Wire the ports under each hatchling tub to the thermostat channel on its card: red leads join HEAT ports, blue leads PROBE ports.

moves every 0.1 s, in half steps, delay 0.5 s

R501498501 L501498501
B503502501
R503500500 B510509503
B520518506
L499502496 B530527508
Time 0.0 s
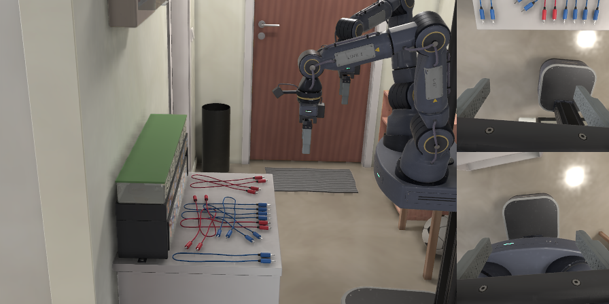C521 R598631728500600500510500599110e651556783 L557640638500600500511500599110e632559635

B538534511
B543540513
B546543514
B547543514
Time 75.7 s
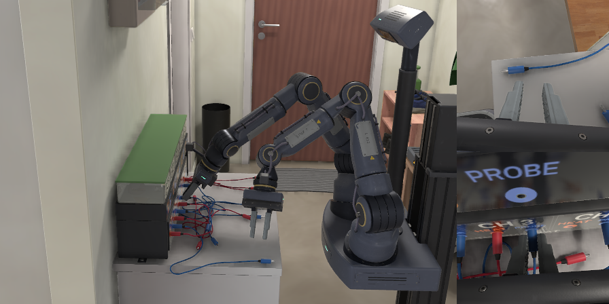C521 R467704683443582502503500600011e563617708 L524699610488582444402500522025e595615670

R504498499
hold
hold
hold
R504496499500500500510
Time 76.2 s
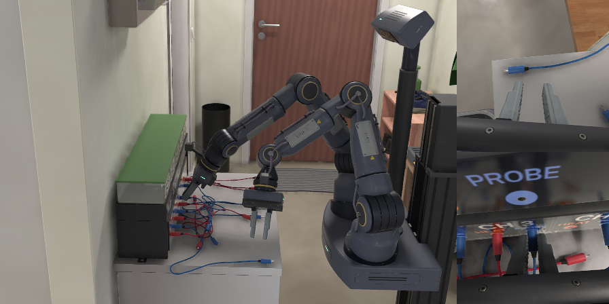C521 R467704683444583502503500600011e562617710 L524699610488582444402500522025e595615670

R504496499500500500509
hold
hold
R503498500
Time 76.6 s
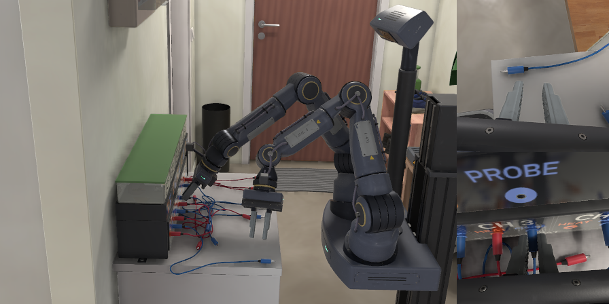C521 R467704683442582502503500600011e563616709 L524699610488582444402500522025e595615670

hold
R506492500500496500500 L494498500
R514476500500494500500 L482498504
R528464500500480500500 L463496509503500500500
R545462497500456500500 L445496513506500500500
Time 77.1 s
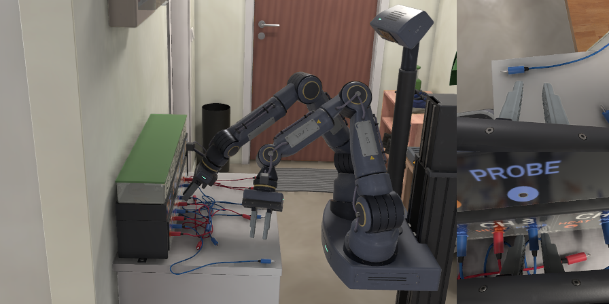C521 R467704683442582502503500600020e563616709 L524699610488582444402500522025e595615670

R559468497500434500500 L428500516507500499500
R568476497500418500500 L414502519507500499500
R571486497500410500500 L411506519507500499500
R571492497500408500500 L411510519507500499500
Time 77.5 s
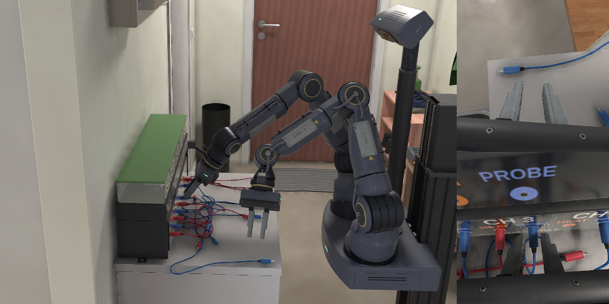C521 R469701683443582499499500600020e564615711 L521699610488582444402500522025e593615670

R572498498499406499500 L414514519507500499500
R572500498499404499500 L422514516508500500500
R574502500499402499500 L436514513
R575504501499398499500 L455510509506502500500
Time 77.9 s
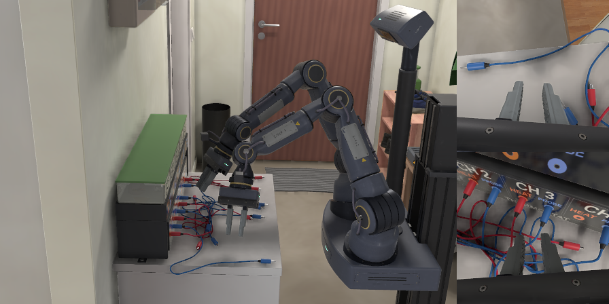C521 R481695682450582472452500588020e570611732 L505700614489585449402500522025e581618668

R572506504499400499500 L475506506
R571506505499400499500 L490502501
R567508507499402499500
R565510508499400499500
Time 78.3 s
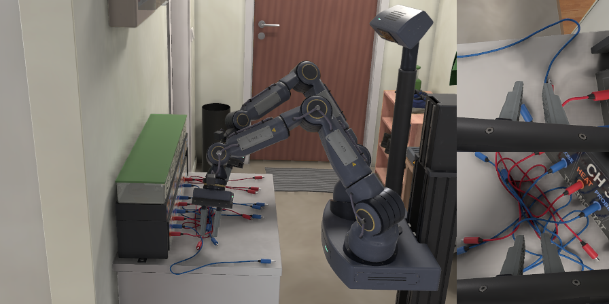C521 R496695682478582447407499537020e569618755 L487702617490588453402501521025e566624664

R559512508501402499500
R557514511501400499500
R551516511500404500500
R544518510500416500500
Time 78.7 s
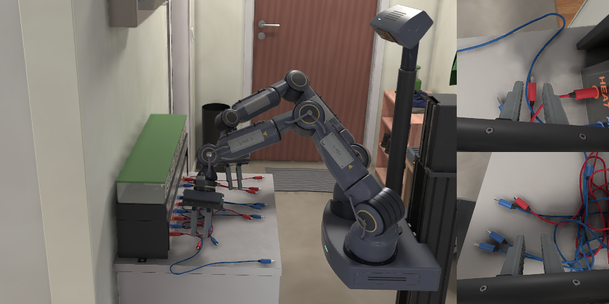C521 R510696684519582446406499467020e561629763 L482704618490588454402501522025e560628663

R534520508500434500500
R523522506500456500500
R513518504500474500500
R507510501
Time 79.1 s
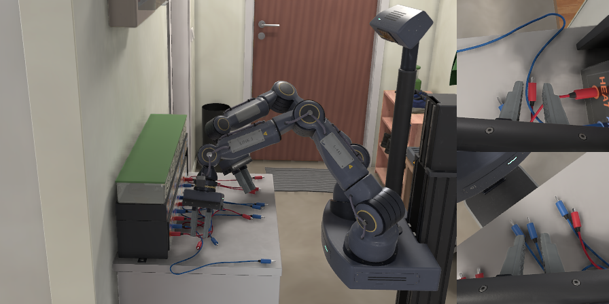C521 R522699686550582472451500413020e550638758 L482704618490588454402500522025e561628663

hold
hold
L501502501493500501493
L499504504486500503500
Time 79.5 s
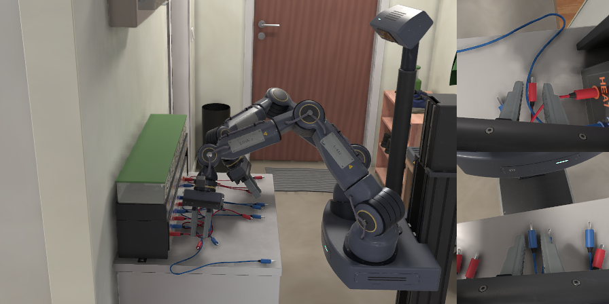C521 R528703688557582495492500400020e544642751 L482704618490588454402500522025e561628663

L499508507483500506500
L500510506484500504500
L503512503
L501514501
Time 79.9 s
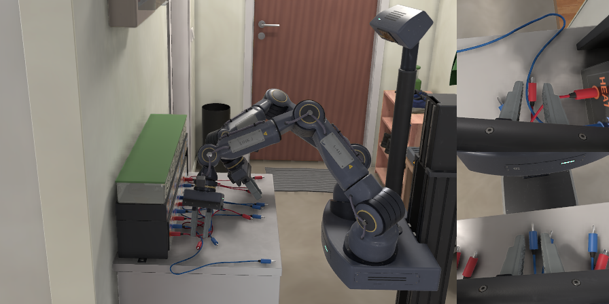C521 R528704688557582496494500400020e543643751 L482704618490588454402500522025e561628663

L501514499
L501510499
L501508499
L500508500
